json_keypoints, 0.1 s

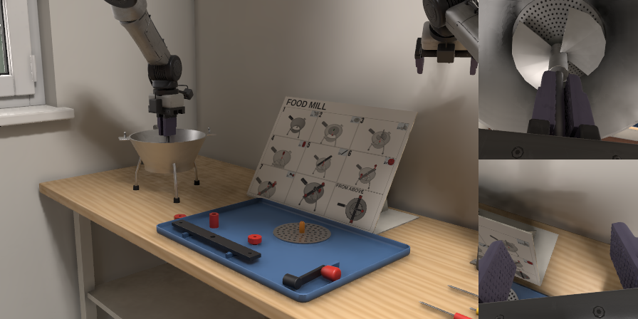R 385 -132 377, 72 -1 -70, -1 -100 0, 94. L 448 586 177, 0 0 -100, -35 -94 0, 10. Base. Camera -881 -168 447, 90 37 -23, 37 -93 0
{"right": {"points": [299.0, -130.8, 460.2, 385.6, -74.6, 376.6, 384.8, -188.6, 376.9]}, "left": {"points": [448.2, 586.9, 296.6, 442.8, 572.6, 176.6, 453.2, 600.3, 176.5]}, "base": [0.0, 0.0, 0.000]}

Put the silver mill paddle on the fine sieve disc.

{"right": {"points": [298.9, -131.0, 460.2, 385.6, -74.9, 376.5, 384.7, -188.9, 376.8]}, "left": {"points": [448.1, 586.7, 287.6, 444.6, 576.9, 167.7, 451.6, 595.6, 167.6]}}
